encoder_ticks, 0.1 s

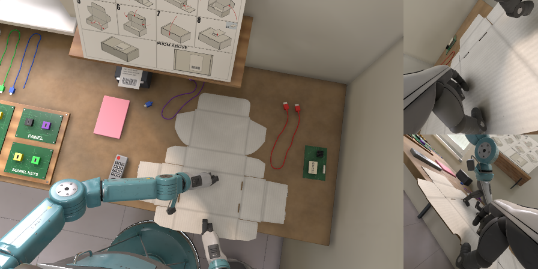R joints -49 19 2 125 52 -12 -43, 242 -232 18, 35 12 -93, 88 30 37, 27, tips 16 18 106, 16 76 108, 6 43 74. L joints 55 -8 -92 63 30 -40 11, 418 -182 0, 22 4 -97, -29 96 -2, 27, tips 17 -18 106, 16 -76 108, 6 -44 74. Torso joints 312. Base. Camera 292 -204 1286, 22 3 -98, 14 -99 0
1486,2260,2069,3473,2634,1910,1561,27,16,18,106,16,76,108,6,43,74,2671,1953,1003,2768,2390,1594,2171,27,17,-18,106,16,-76,108,6,-44,74,312,0,0,2048

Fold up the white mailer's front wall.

1515,2299,2035,3418,2655,1956,1557,27,16,18,106,16,76,108,6,44,75,2667,1941,995,2739,2397,1596,2162,32,16,-17,106,15,-85,112,6,-44,74,312,0,0,2048
